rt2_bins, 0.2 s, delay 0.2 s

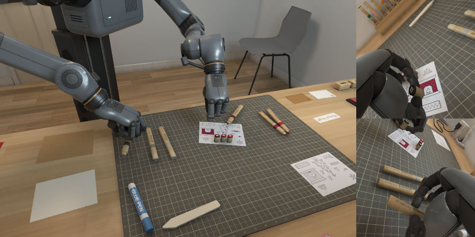R 382 -333 789, 3 2 -100, 93 35 4, 3, tips 18 31 108, 25 56 109, 6 45 63, -14 43 56. L 549 -134 794, 0 -1 -100, -59 80 -1, 4, tips 18 -30 108, 25 -57 109, 6 -45 65, -13 -42 58. Camera 731 -708 1221, -37 72 -59, 88 47 1

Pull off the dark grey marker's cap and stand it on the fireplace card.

0 128 128 128 128 128 128 255 128 128 128 128 128 128 128 128 128 128 128 128 128 127 115 129 128 128 255 127 129 128 128 128 128 128 128 128 128 128 128
